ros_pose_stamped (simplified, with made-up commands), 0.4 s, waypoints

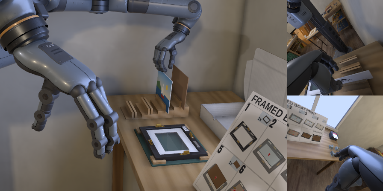R 529 -274 341, 0 0 -100, 100 0 0, 96, tips 17 -13 122, 29 106 123, 6 107 125, -18 107 121. L 390 623 189, 6 4 -100, 59 80 7, 28, tips 17 -24 123, 25 -69 125, 6 -69 125, -15 -70 121. Base. Camera 789 -700 587, -32 88 -35, 93 36 5
right_pose: {position: {x: 0.5285, y: -0.2743, z: 0.3410}, orientation: {x: 0.707, y: 0.707, z: 0.000, w: 0.000}}
right_gripper: {position: 0.0960}
right_thumb: {thumb_x: 0.0168, thumb_y: -0.0127, thumb_z: 0.1219}
right_index: {index_x: 0.0291, index_y: 0.1060, index_z: 0.1235}
right_middle: {middle_x: 0.0056, middle_y: 0.1070, middle_z: 0.1246}
right_ring: {ring_x: -0.0180, ring_y: 0.1068, ring_z: 0.1211}
left_pose: {position: {x: 0.3897, y: 0.6231, z: 0.1886}, orientation: {x: 0.314, y: 0.949, z: 0.028, w: 0.021}}
left_gripper: {position: 0.0281}
left_thumb: {thumb_x: 0.0171, thumb_y: -0.0242, thumb_z: 0.1231}
left_index: {index_x: 0.0255, index_y: -0.0687, index_z: 0.1247}
left_middle: {middle_x: 0.0056, middle_y: -0.0688, middle_z: 0.1247}
left_ring: {ring_x: -0.0146, ring_y: -0.0695, ring_z: 0.1210}
base: {forward: 0.0000, left: 0.0000, turn_left: 0.000}

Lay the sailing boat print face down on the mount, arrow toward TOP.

right_pose: {position: {x: 0.5282, y: -0.2746, z: 0.3409}, orientation: {x: 0.707, y: 0.707, z: 0.000, w: 0.000}}
left_pose: {position: {x: 0.3700, y: 0.6513, z: 0.1881}, orientation: {x: 0.458, y: 0.888, z: 0.021, w: 0.015}}
left_gripper: {position: 0.0282}
left_thumb: {thumb_x: 0.0171, thumb_y: -0.0238, thumb_z: 0.1234}
left_index: {index_x: 0.0253, index_y: -0.0683, index_z: 0.1250}
left_middle: {middle_x: 0.0056, middle_y: -0.0688, middle_z: 0.1249}
left_ring: {ring_x: -0.0149, ring_y: -0.0694, ring_z: 0.1210}
